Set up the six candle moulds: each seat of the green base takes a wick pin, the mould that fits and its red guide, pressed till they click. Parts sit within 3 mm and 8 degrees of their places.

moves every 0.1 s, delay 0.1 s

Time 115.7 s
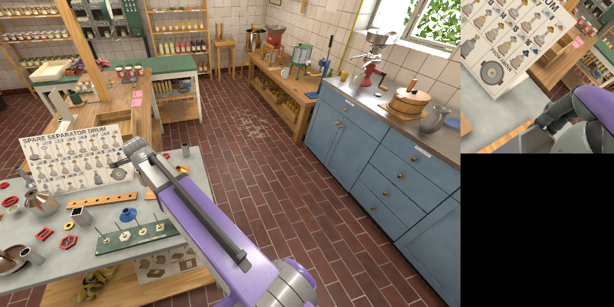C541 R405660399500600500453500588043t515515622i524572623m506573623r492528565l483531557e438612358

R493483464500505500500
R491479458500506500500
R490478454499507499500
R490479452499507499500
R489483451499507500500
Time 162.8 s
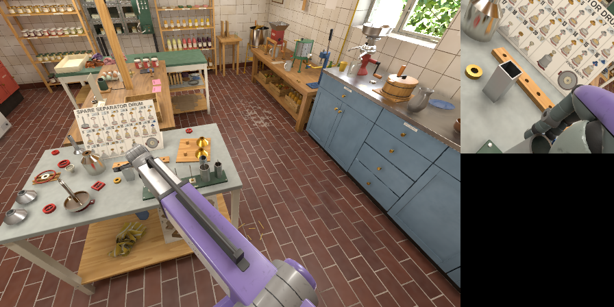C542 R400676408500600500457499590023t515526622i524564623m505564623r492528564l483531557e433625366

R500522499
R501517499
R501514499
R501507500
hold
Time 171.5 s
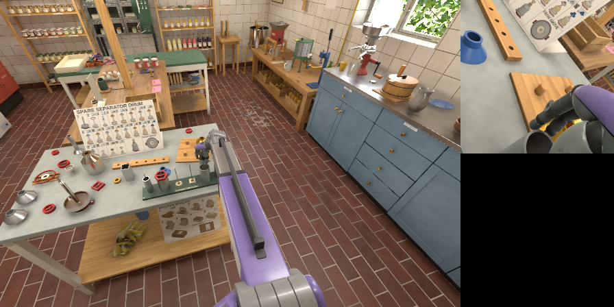C542 R462687447500600500429500570043t515518622i524581623m506570624r491531578l482532570e490635406

Rt500500499
Rt500501500i500504500m500497499
Rt501510498i500499500m500492497r500500498l501500499
Rt502520496i499494500m500488496r500499496l501499496
Rt502526492i499489499m499485494l502499496
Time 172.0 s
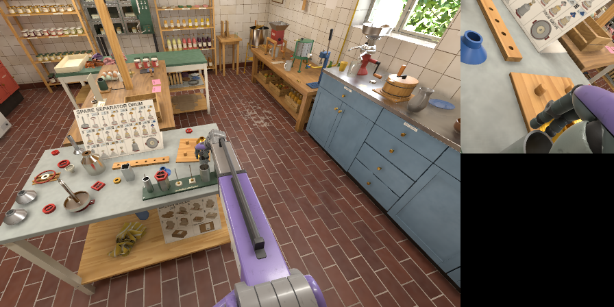C542 R462687447500600500429500570040t515520622i524580623m506569623r492531577l482532569e490635406

Rt501524493r500499496l502499496
R500494500t501525493i499492499m499479493r500499496l502500496
R500487500t500523493i500494499m500477492r500499496l501499496
R501480499r500499496l501499496
R501476499r500499496l500499496
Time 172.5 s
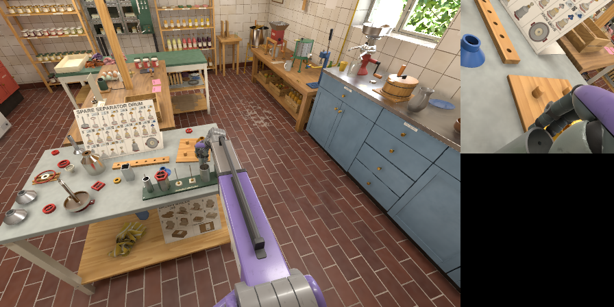C542 R462683447500600500429500570033t517523622i523572623m506570624r492530572l484531562e490631406

R501473499
R500474499t499524493i499497500r500499496l500500498
R500482499r500499496l500501498
hold
Rt499524492r500500496l500501499
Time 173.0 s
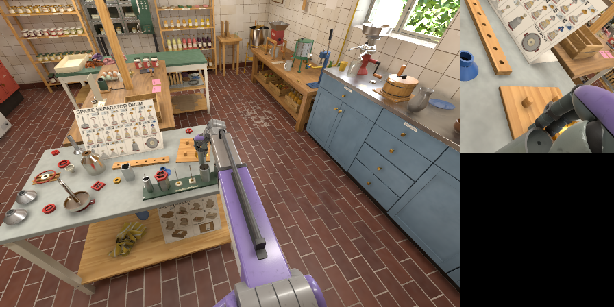C542 R462674447500600500429500570034t516523622i523572623m507570624r492528567l483531558e490623405

hold
hold
R492491494500503500500
R482481487501507500500
R473472479501511500500
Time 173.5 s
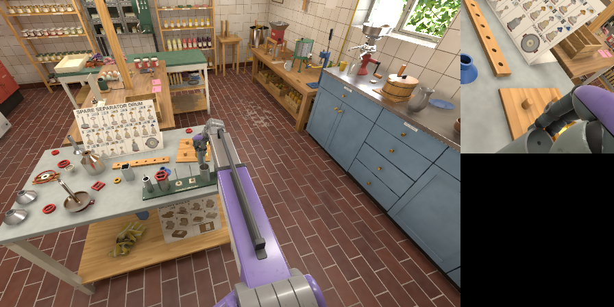C542 R459670445500600500432500574034t515523622i523572623m507570624r492528565l483531557e487620402

R468467474501514500500
R468464471501515499500
R469464469501516499500
R470467466501517500500
R470472463502517500500
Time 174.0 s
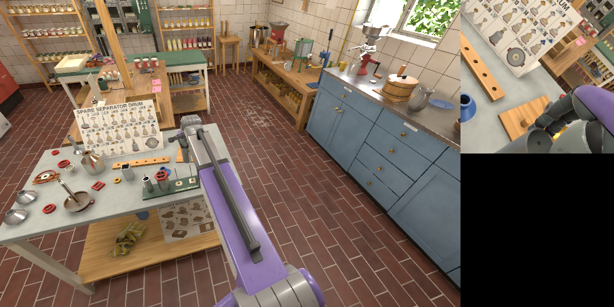C542 R442653430501600502455499589034t515523622i523572623m507570624r492528565l483531557e468606383

R474489463501516499500
R479509467501514500500
R488531480500509500500
R497545492
R500544499
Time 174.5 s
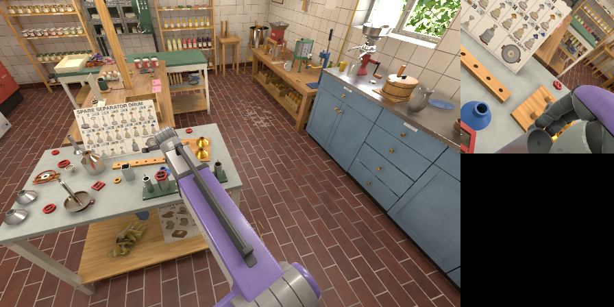C542 R433661417502600503474498596034t515523622i523572623m507570624r492528565l483531557e457613369

R501534500
R501518500
hold
hold
hold
hold
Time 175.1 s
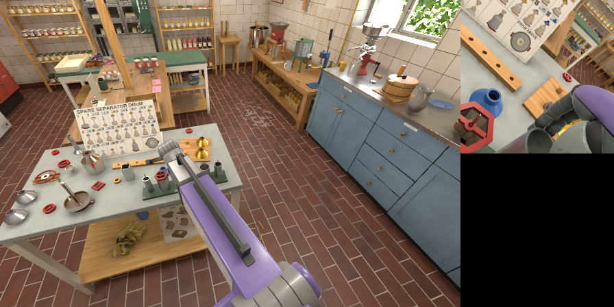C542 R433671417502600503473498596034t515523622i523572623m507570624r492528565l483531557e457621369

hold
R502499500
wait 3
R501512499
R501525499501500500500t499523493m499477491r500501498l501500500
R501528500
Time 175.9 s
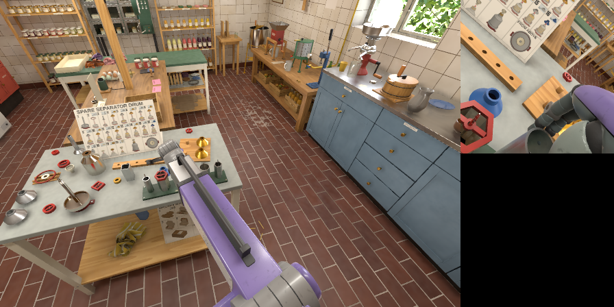C542 R434674417502600503473498596034t515523622i523572623m507570624r492528565l483531557e457625369

R501522500
R501517499
R501513499
hold
R501501500
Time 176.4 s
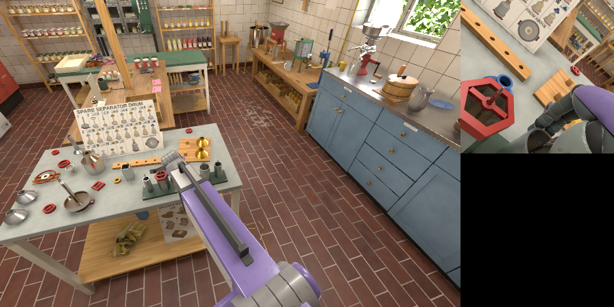C542 R433684417502600504473497596034t515522622i523572623m507570624r492529564l483531556e457632369

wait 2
R501501500t500512497i500499500m499488496r500500499
Rt501500500i500501500m500501500r500500501
Rt500499500r499500500
Ri500501500r500500499
Rt499500500i500501500m500501500r500500499
Rt500499500i500502500
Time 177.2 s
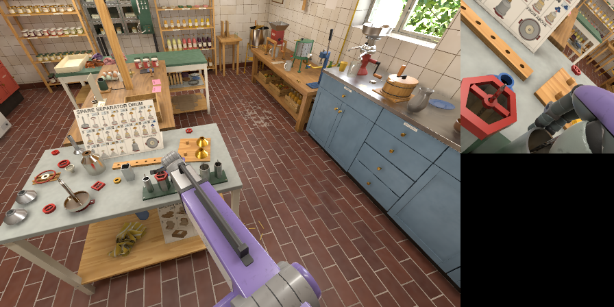C542 R434685417502600504473497596038t515520622i523573623m507572625r492529565l483531556e457632369

Rt500496500i500505500m500505499r500500501l500500501
Rt500493499i500507500m500508498r500500503l499500502
Rt500496500i500505500m499506499r499501509l499500507
Rt500499500i500501500l499501511
R501491499499500501500m499500500r499502508l500501508
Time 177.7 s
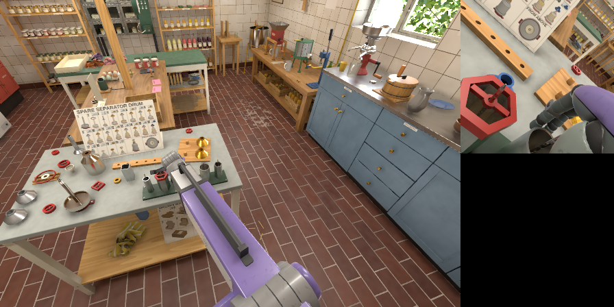C542 R434685417502600504473497596050t515515622i523580623m506580623r492529572l482531563e457632369

R501476499497500502500r500502505l500501506
R502473499496500502500t500501500r500501503
R501483499m500499500
R501495500r500500501l500500502
hold
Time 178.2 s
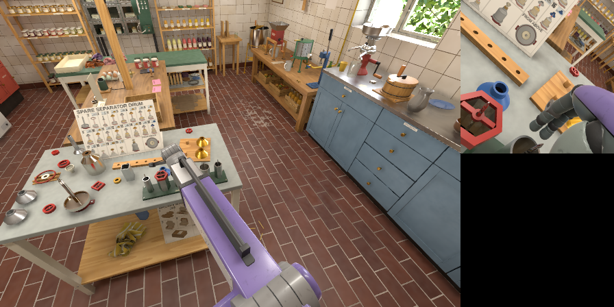C542 R434676417500600500473500596048t515516622i523579623m506579623r492531577l482532569e458625370

Ri501498500m500498500l500500502
Rt500504500i501495500m500494500
Rt500507500i500492500m500491500
Rt500510500i500490500m500489500
Rt500509500i500495500m500494500
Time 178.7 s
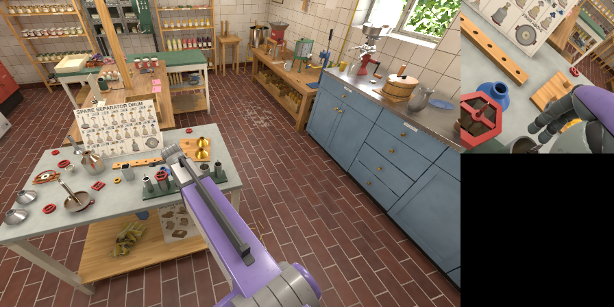C542 R434677417500600500473500596034t515522622i524571623m506570623r492531578l482532570e458625370

Rt500503500i500495500m500495500
Rt500504500i500496500
Rt500502499i500498500m500497499
Rt501511497i499495499m500494498r500499497l500500499
Rt500502500i500499500m500501500r499500500l500501501
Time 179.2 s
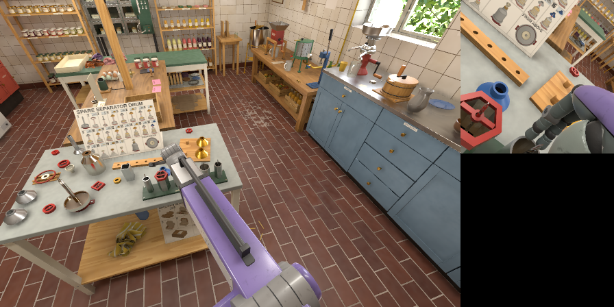C542 R434677417500600500473500596020t515530621i524565623m506564622r492531578l482532570e458625370

R501500499t500502500i500499500m501500500
R501507499t500498500m500502500
R501513500t500497500i500502500m500502500
R501512500t500497501m500503501r500500499
R501509500t500497501i500503500m500504501
